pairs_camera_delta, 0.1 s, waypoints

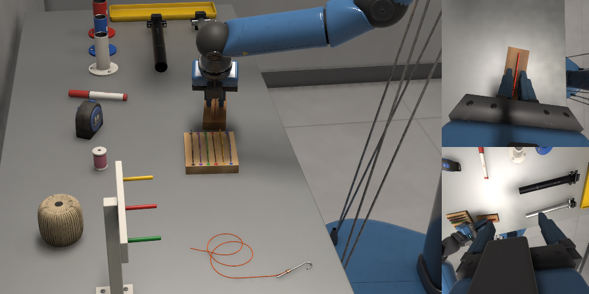R -125 -397 1642, -2 83 55, -6 -55 83, 94. L -12 -105 1617, -1 44 90, 100 3 -1, 16. Camera 854, 2 -83 -55

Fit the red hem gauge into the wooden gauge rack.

R: position x=+0 y=+0 z=+0 | L: position x=+1 y=+0 z=+0 rotation rx=+0.0 ry=+0.2 rz=+0.1
